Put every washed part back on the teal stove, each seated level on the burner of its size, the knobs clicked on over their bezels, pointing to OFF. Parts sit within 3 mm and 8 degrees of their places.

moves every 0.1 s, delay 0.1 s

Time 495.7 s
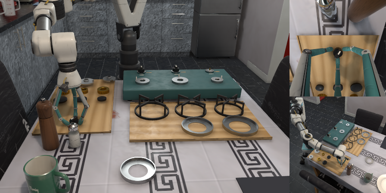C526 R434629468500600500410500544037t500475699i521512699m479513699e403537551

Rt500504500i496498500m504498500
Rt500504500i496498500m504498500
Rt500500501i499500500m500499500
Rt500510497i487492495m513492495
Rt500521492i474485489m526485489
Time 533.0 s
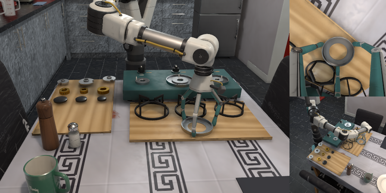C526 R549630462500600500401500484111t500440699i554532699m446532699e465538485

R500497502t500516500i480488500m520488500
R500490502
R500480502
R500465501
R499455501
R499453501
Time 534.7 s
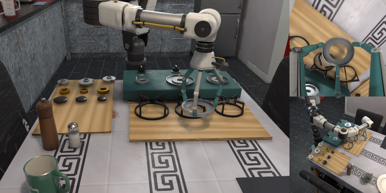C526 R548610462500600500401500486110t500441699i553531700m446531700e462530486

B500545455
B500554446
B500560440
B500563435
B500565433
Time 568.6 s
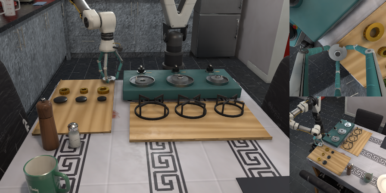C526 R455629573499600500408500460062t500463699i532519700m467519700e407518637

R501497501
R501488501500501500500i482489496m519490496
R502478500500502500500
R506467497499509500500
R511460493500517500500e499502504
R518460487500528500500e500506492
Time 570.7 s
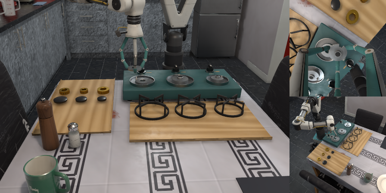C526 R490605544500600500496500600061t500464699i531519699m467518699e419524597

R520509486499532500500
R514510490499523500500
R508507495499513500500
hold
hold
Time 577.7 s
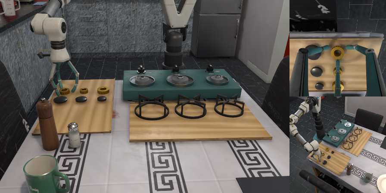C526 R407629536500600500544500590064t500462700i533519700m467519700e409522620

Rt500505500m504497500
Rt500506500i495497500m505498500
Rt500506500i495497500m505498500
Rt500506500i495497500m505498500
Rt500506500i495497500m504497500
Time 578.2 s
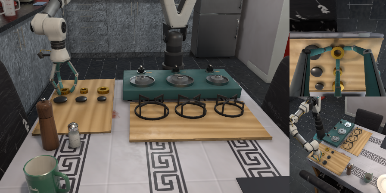C526 R407629536500600500544500590046t500471700i525515700m474515700e409522620

Rt500501500i499499500m504497500
Rt500505498i493496498m506496498
Rt500511497i487492496m513492496
Rt500516495i481489493m518489493
Rm518490494
R503494501
R507485501t500514496
R517475501m517489494
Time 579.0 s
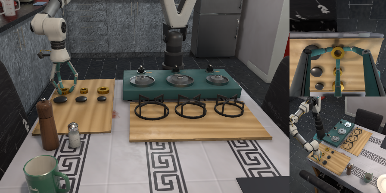C526 R407629536500600500544500590040t500474699i523514699m477514699e409522620

R533468502
R549465502500501500500
R562466502
R569470502e501503492
R573474502
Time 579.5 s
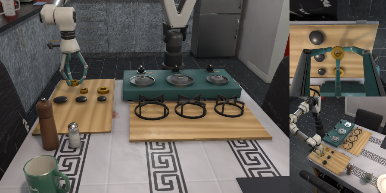C526 R421617536500600500545500589040t500474699i522514699m477514699e409521623

R575478502501501499500
R576480502
R576482503
R576485503500501500500
R576487503
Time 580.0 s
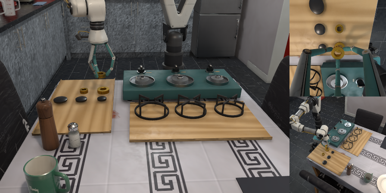C526 R453608537500600500546500589040t500474699i522514699m477514699e411522614

R577489503
R575491503e520503456
R571494502501501499500e523502456
R560497502e523502461
R545502502e517503472
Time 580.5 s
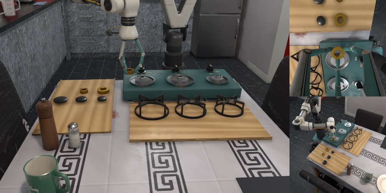C526 R485604538500600500547500588040t500474699i522514699m477514699e419524596

R529504502e511502483
hold
R506500502t500513497i482488494m518490494
hold
hold
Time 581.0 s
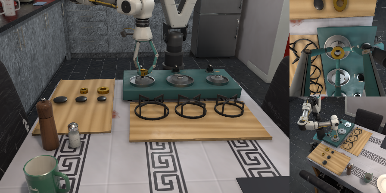C526 R498606538500600501548499588040t500474699i522514699m477514699e425525587

R500499501499500500500
hold
hold
R500501501
R500505501
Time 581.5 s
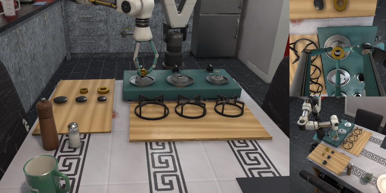C526 R498606538500600500548500588040t500474699i523513699m477514699e425525588

R500510501
R500512501
R501512501
R501509501
R501506502
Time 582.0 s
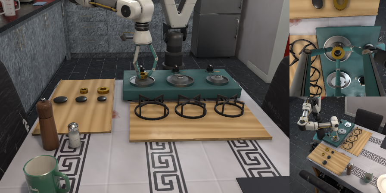C526 R498610538500600500548500588040t500474699i523513699m477514699e425526587

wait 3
R500500501t500507499i491495498m509495498
Rt500501500i500500501m500500501
Rt500499500i501500500m499500500
R500498501t500498500i501501500m499501500
R500489501i501501499m499501499
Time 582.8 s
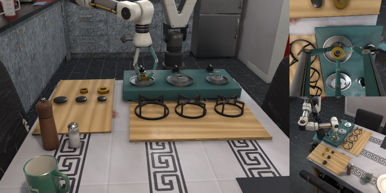C526 R498612538500600500548500588044t500472699i524514700m475515700e425526587

R499479501500499500500t500497500i502501500m498501500
R491471502500495500500t500492500i508504500m493504500
R480471502500490500500t500489500i510506500m491505500
R465480503500483500500m492504500
R452491503500477500500
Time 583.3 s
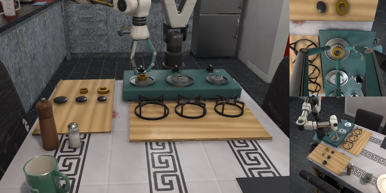C526 R493603538500600500541500591063t500462699i533519700m467520699e423524590

R444504504500473500500
R441514504500471501500t500499500
R441522504500471501500
R442527503500472501500
R446530503500474500500
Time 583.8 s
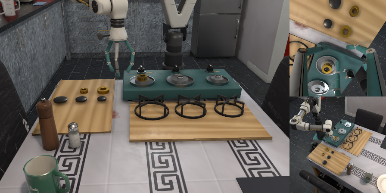C526 R469608539500600501502499600069t500459699i535520699m465521699e414523606

R453532503499477500500
R466529503499483500500
R478525502499488501500
R489515501
R496507501
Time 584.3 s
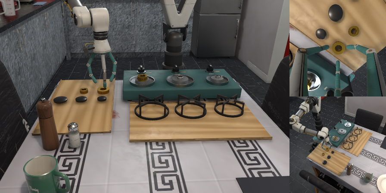C526 R452621539500600500474500597069t500459699i535520699m465521699e411522614

hold
hold
hold
R501505502500499500500
R501510502500497500500
R501515502
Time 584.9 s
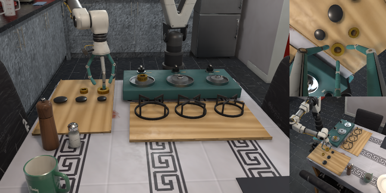C526 R452622539500600500473500596069t500459699i535520699m465521699e411523614

R501515501500498500500
R501513501
R501509501
R501505501
hold
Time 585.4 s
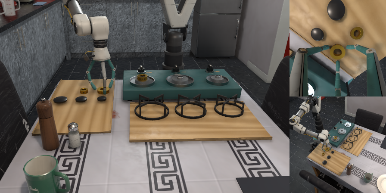C526 R452629540500600501470499595069t500459699i535520699m465521699e412523612

hold
hold
Rt500503500i498498500m502498500
Rt500505500i496497500m504497500
Rt500505500
Rt500505500i496498500m504498500
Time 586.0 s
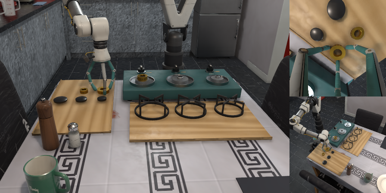C526 R452630540500600500470499595062t500463699i532518700m467519700e412524612

Rt500505500i496498500m504498500
Rt500505500i496498500m504498500
Rt500499500i496498500m504497500
Rt500501500i499499500m501500500
Rt500506498i493496498m507496498
Rt500513497i486492496m514492496
R501497501t500515497i481489495m519489495
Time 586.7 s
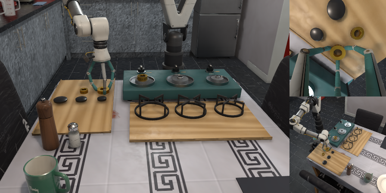C526 R452630540500600500470499595053t500467699i529517700m472516700e412524612

R502488501t500514497
R505476502
R516461505
R529451508i482490495
R545450512
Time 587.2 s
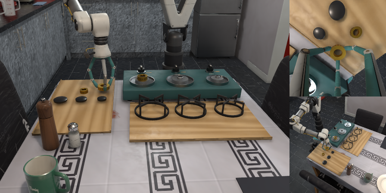C526 R453623540500600500470500595050t500469699i528516699m473516699e411523614

R558454513500500500500
R569463514
R575471512
R578479509e521505452
R580484506e528502445
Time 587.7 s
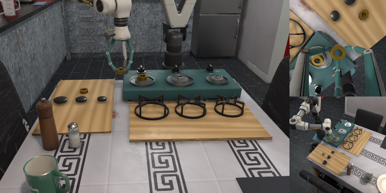C526 R478606545500600500470500595050t500469699i528516699m473516699e414523606

R580488503
R581492500
R580496496500501499500
R580499494
R576503491
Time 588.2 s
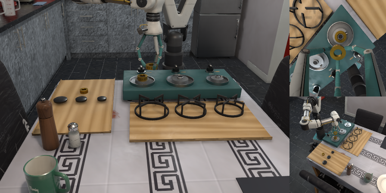C526 R512601545500600500470500596050t500469699i528516699m473516699e431524580

R570506490
R555509491
R539510493
R521507496i481491495
hold
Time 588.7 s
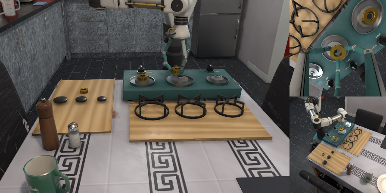C526 R539605541500600500471500596050t500469699i528516699m473516699e453528561

hold
hold
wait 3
R500499502
hold
hold
